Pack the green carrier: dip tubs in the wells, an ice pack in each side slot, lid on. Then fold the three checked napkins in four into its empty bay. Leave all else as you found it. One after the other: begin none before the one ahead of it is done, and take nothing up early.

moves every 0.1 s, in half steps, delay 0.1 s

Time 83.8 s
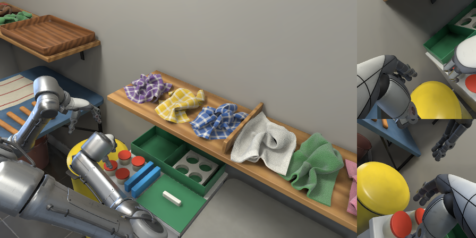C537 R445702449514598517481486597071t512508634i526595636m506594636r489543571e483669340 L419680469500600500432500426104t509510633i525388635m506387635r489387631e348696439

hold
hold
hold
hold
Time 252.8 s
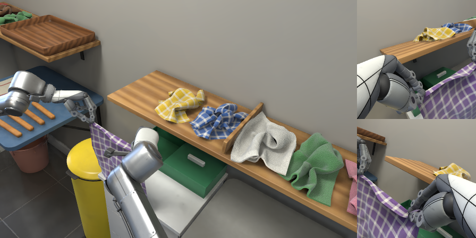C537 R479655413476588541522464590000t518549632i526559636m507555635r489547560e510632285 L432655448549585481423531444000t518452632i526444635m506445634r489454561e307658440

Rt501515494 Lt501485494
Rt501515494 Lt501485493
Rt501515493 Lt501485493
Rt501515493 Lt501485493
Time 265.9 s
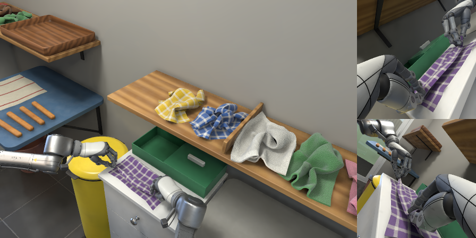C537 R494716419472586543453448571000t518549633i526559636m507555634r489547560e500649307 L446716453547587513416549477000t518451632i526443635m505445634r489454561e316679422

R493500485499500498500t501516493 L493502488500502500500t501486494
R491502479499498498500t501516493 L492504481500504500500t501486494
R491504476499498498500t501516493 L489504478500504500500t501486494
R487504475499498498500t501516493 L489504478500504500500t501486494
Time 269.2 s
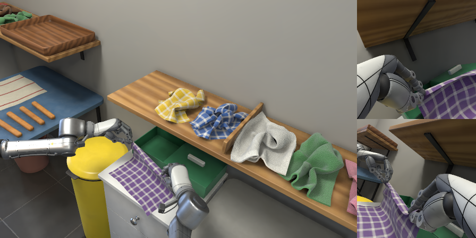C537 R504698425468573560499436577000t518548633i526559636m507554634r489547560e500652297 L464694468568574505434563459000t519451632i526443635m505445634r489454561e331679425

R513510515503506500500t501516493 L517516524502498496500t501486494
R508510509t501516493 L508516516t501486494
R503508503t501516493 L504512507t501486494
R500506497500498497500t501516493 L497508500501500502500t501486494
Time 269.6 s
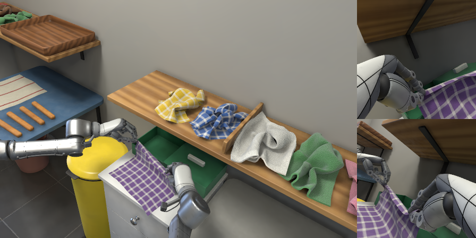C537 R507700428469572562501435576000t518548633i526559636m507554634r489547560e498655300 L467698472569572506436565459000t519451632i526443635m505445634r489454561e336679424

R496508493498494494500t501516493 L493510495504502505500t501486494
R491514489495490491500t501516493 L488518489505506509500t501486494
R489520486493486488500t501516493 L486524486506508511500t501486494
R486520483493486488500t501516493 L482524481506510511500t501486494
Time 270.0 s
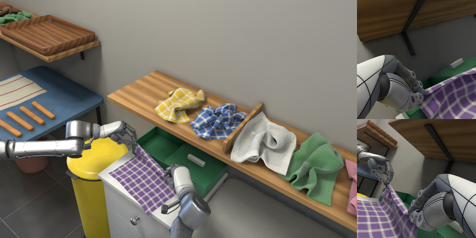C537 R505704426469576558493437578000t518548633i526559636m507554634r489547560e499653301 L465702470565576506431563463000t519451632i526443635m505445634r489454561e334677426

R484518480493488488500t501516493 L481522480504510512500t501486494
R481516480494490489500t501516493 L481520477504510512500t501486494
R479516478494490489500t501516493 L480520475506510511500t501486494
R480516475496490488500t501516493 L478520474508510509500t501486494
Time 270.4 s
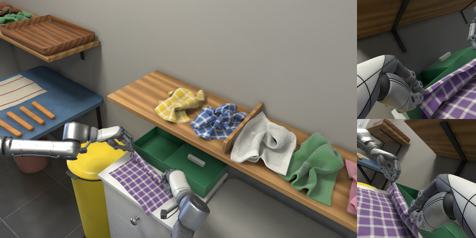C537 R502708423471580552482442579000t518549633i526559636m507555634r489547560e500651300 L462707466560580505424558471000t519451632i526443635m505445634r489454561e330674429

R481516477497492490500t501516493 L478520474508510509500t501486494
R479516478497492490500t501516493 L478518474506512508500t501486494
R478516476497490490500t501516493 L478518476505512509500t501486494
R478514476498490491500t501516493 L478518474505510509500t501486494
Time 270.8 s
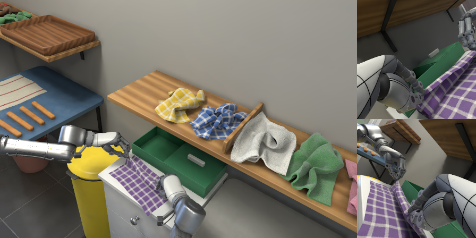C537 R498712418474584549472446579000t518549633i526559636m507555634r489547560e501651297 L458711461555583505419555480000t519451632i526443635m505445634r489454561e326672432

R480514475496492493500t501516493 L477518472506510508500t501486494
R480514475496492493500t501516493 L477516472506510508500t501486494
R478514476499492493500t501516493 L478514474505510506500t501486494
R481512480499492493500t501516493 L481512477505508506500t501486494
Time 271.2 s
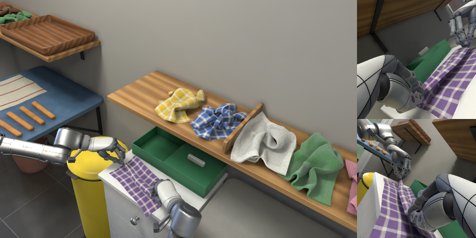C537 R494716413476586546465448578000t518549633i526559636m507555634r489547560e502651294 L453715455551586505415551488000t519451632i526443635m505445634r489454561e322670433

R486508483499492496500t501516493 L485510481504508505500t501486494
R490504488499494496500t501516493 L489506486501506504500t501486494
R492502491t501516493 L492504491t501486494
R496500495t501516493 L496500495501500502500t501486494
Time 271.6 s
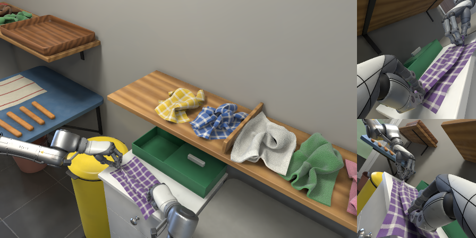C537 R492717411477587544460450577000t518549633i526559636m507555634r489547560e502650293 L451717453549587504413549492000t519451632i526443635m505445634r489454561e320668435

Rt501516493 Lt501486494
Rt501516493 Lt501486494
Rt501516493 Lt501486494
R497498497t501516493 Lt501486494
R495498494500498500500t501516493 L495500494t501486494
R494500492500496500500t501516493 L492500491t501486494
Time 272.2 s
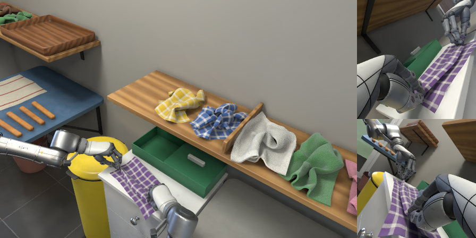C537 R491717410477587544460450577000t518549633i526559636m507555634r489547560e502650293 L451717452548587505413549492000t519451632i526443635m505445634r489454561e320669434

R491504489500492500500t501516493 L488502489t501486494
R491504486499492498500t501516493 L487504487500500503500t501486494
R493504488495492497500t501516493 L488506489499500506500t501486494
R494502492495494497500t501516493 L492504494499500506500t501486494
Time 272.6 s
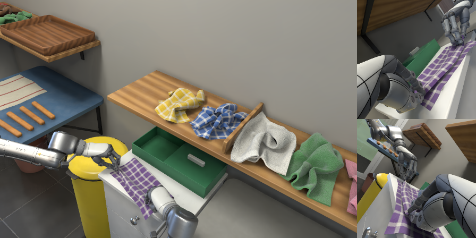C537 R490718408476587543456451575000t518549633i526559636m507555634r489547560e503649293 L449718450547588505412547492000t519451632i526443635m505445634r489454561e318669433

Rt501516493 Lt501486494
Rt501516493 L497500497t501486494
Rt501516493 Lt501486494
Rt501516493 Lt501486494
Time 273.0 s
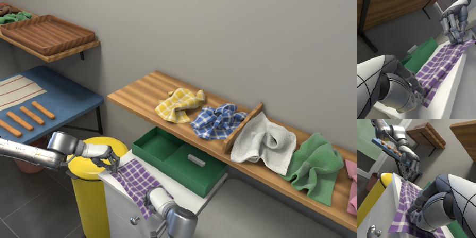C537 R489719408476588540454453575000t518549633i526559636m507555634r489547560e503648294 L448719449545589505411546492000t519451632i526443635m505445634r489454561e318669434

Rt501516493 Lt501486494
Rt501515494i497489496m499492496 Lt501487494
Rt499504498i499497498m499501499r500498503 L498496501t499496498i499502499m501500499r500501503
R499496498t497487501i500509499m500513500r500497507 L499494498t498511501i499492500m502489501r500503507
R499492498t496478502i500515500m500519501r500499508 L499492498t497519502i500487500m501484501r500501508
R497492497t496478502i500515500m500517501r500499506 L499492498t496521503i501488501m501484502r500501506
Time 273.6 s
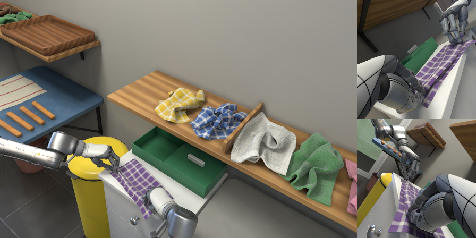C537 R489719408476588540454453575005t517543633i526563635m507563634r489544565e503648294 L448719449545589505411546492000t518455632i526439635m507439634r489456566e318668434

R499492496t498488500i500509500r500499505 L496492498t498512501i500492500m500492501r500501504
R501494494t499496500i500503500m500502500r500499503 L493494498t499504500i499497500m500498500
R505494491t500498500 L487496497
R509494485 L479496496t500499500
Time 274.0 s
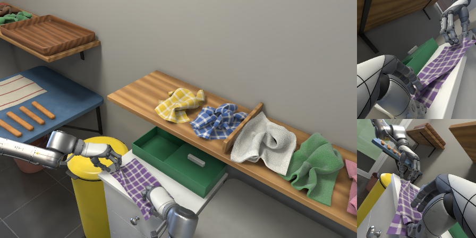C537 R490718407476588540454453575034t515526634i526576636m507576635r489543571e504647293 L447718450545589505411546492027t515471634i526428635m507428635r489457571e316668434

R511494478i500499500 L469494494
R513494474 L462492495
R514490473 L462486495
R513484474 L463480496
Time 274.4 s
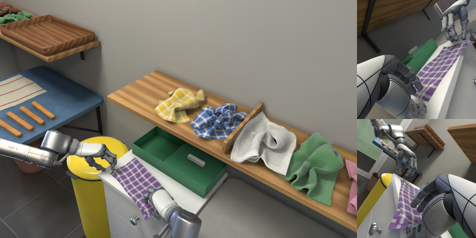C537 R492717402476588540454453575033t514526634i526575636m507575635r489543572e505645288 L441717449545589505411546492026t515470634i525428635m507428635r489457571e309667434

R511478478 L471474496
R509476482 L476474496
R504480489 L485478497
R502486493 L490484500
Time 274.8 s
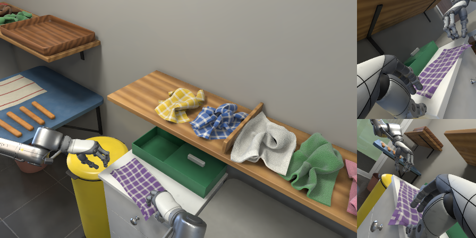C537 R495712398476588540454453575033t514526634i526575636m507575635r489543572e507642285 L435712448545589505411546492026t515470634i525428635m507428635r489457571e304663435

hold
hold
R499500498
L499498498
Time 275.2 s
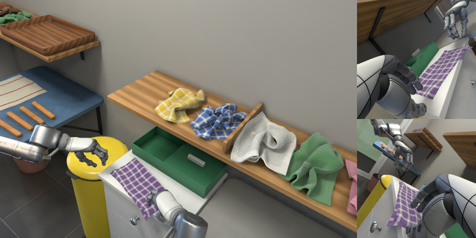C537 R495711398476588540454453575033t514526634i526575636m507575635r489543572e507642284 L434710448545589505411546492026t515470634i525428635m507428635r489457571e303662435

R500498500499500498500
R498498504496498498500
R497500513492496494500
R496502524486492489500
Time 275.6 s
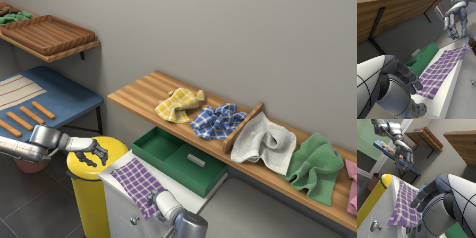C537 R495712398476589538453455576033t514526634i526575636m507575635r489543572e507640287 L434710448545589505411546492026t515470634i525428635m507428635r489457571e303662435

R500502531479492484500
R499502534476490483500
R498502535475490482500
R498502535476490481500
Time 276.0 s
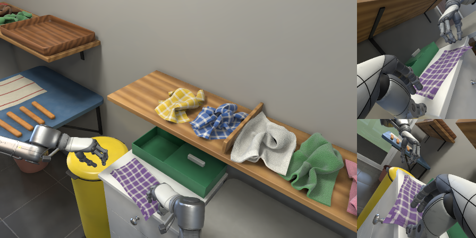C537 R495714406486597521443475578033t514526634i526575636m507575635r489543572e509630303 L434710448545589505411546492026t515470634i525428635m507428635r489457571e303662435

R498502533478490482500
R497502528480492485500
R499502524481494487500
R498500517487494490500
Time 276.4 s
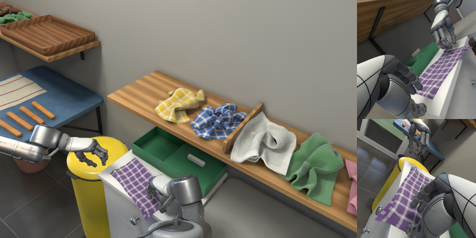C537 R496715411496600505436493577033t514526634i526575636m507575635r489543572e506622318 L434710448545589505411546492026t515470634i525428635m507428635r489457571e303662435

R499498508492496494500
hold
R499498498
hold
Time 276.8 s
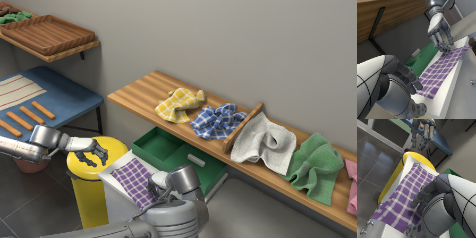C537 R496715413498600502435498576033t514526634i526575636m507575635r489543572e505620322 L434710448545589505411546492026t515470634i525428635m507428635r489457571e303662435

hold
R497502500
R497506500
R496512501
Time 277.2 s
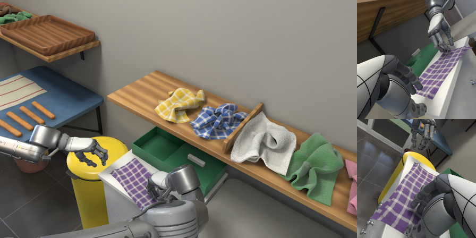C537 R496716413498600502435498576033t514526634i526575636m507575635r489543572e505621323 L434710448545589505411546492026t515470634i525428635m507428635r489457571e303662435

R496516501
R496518501
R497516500
R499512498
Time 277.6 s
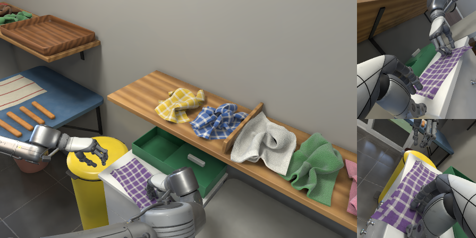C537 R495720413498600502435498576033t514526634i526575636m507575635r489543572e504624324 L434710448545589505411546492026t515470634i525428635m507428635r489457571e303662435

R500506497
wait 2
R499500498
hold
Rt500501500i500497500m500498500
Rt501504500i500494500m500495500
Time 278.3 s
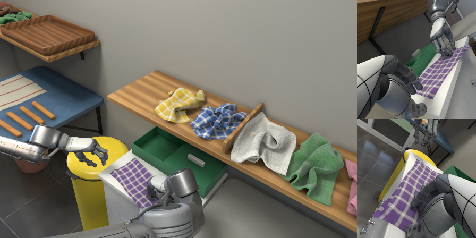C537 R495720413499600502435498576033t515526634i526575636m507575635r489543572e503625324 L434710448545589505411546492026t515470634i525428635m507428635r489457571e303662435

Rt501508500i500494500
Rt502510500i500494500m500495500
Rt501504500i500495500m500495500
Rt500503500m500495500
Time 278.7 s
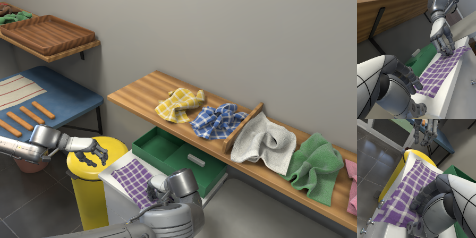C537 R495720413499600502435498576018t516534634i526568636m507569635r489543572e503625324 L434710448545589505411546492026t515470634i525428635m507428635r489457571e303662435

Rt500502499i499497499m500498499
Rt501511497i499493498m500495498r500500497
Rt502518494i498490496m499492496
Rt501518494i499491497r500500497
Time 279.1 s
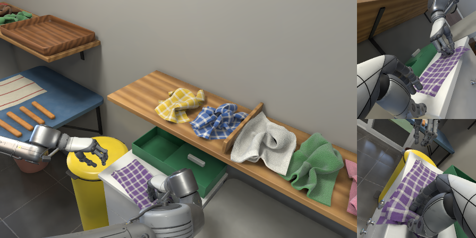C537 R495721413498600502435498576006t517541632i525561634m507563634r489543570e503625324 L434710448545589505411546492026t515470634i525428635m507428635r489457571e303662435

Rt500511496i499494498m500495498r500500497
Rt500509497i499495499m500497499r500500497
Rt500507498i499495499r500500497
Rt500504499i500496499m500499500r500501497
